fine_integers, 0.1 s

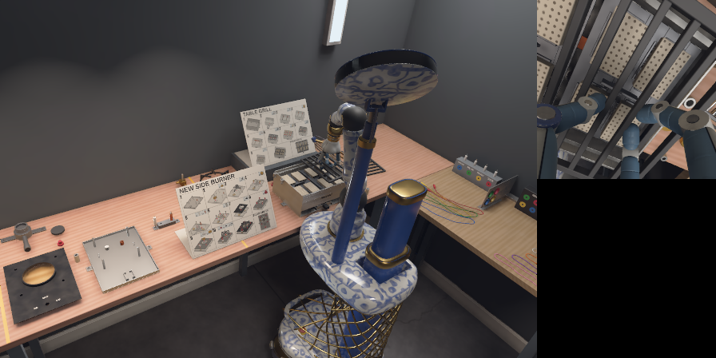R 380 -143 155, 4 0 -100, 1 -100 0, 28, tips 0 -31 147, 12 12 143, -12 13 143. Base. Camera -816 1087 1202, 66 -49 -57, -55 -83 8
38008,-14328,15471,31380,155,693,2774,0,-3114,14681,1184,1238,14286,-1202,1251,14315,0,0,0

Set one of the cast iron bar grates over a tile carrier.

38001,-14321,15524,31433,170,721,1280,0,-1008,13824,192,126,13589,-130,27,13590,-1,15,1
